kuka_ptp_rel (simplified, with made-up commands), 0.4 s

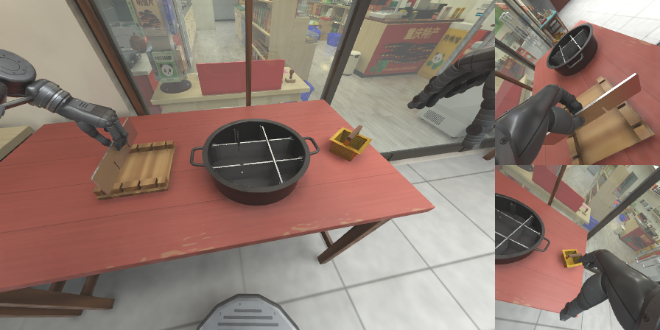R joints 138 72 -82 114 -87 98 -138, 431 -327 281, 0 0 -100, 100 0 0, 96, tips 15 -12 123, 21 106 124, 4 106 125, -13 107 122, -28 104 102. L joints 111 60 -89 63 126 -90 -73, 549 396 117, 0 0 -100, -18 98 0, 0, tips 15 -40 124, 23 -54 125, 7 -54 125, -10 -40 59, -21 -40 54. Torso joints 160. Base. Camera 180 1 437, 68 1 -74, 1 -100 0

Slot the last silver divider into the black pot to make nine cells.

R: PTP_REL {A1 0.60, A2 -0.29, A3 0.36, A4 -0.42, A5 0.29, A6 0.57, A7 -0.08}
L: PTP_REL {A1 6.96, A2 -4.02, A3 0.44, A4 3.13, A5 0.77, A6 -1.39, A7 9.96}
L: SET_ring({ring_x -0.9, ring_y -1.6, ring_z -2.1})
L: SET_little({little_x -0.5, little_y -1.8, little_z -3.8})
SET_torso({t1 -3.4})
